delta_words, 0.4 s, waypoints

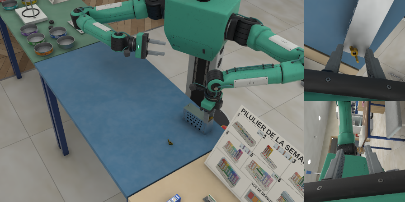R 60 896 1328, 98 1 -22, -7 96 -28, 38. L 266 1092 1086, 0 100 0, 58 0 81, 41. Camera 1187, 1 68 74, 100 -1 0

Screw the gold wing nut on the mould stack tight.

R right 0 tipaway 0 L right 0 ccw 22 close 40
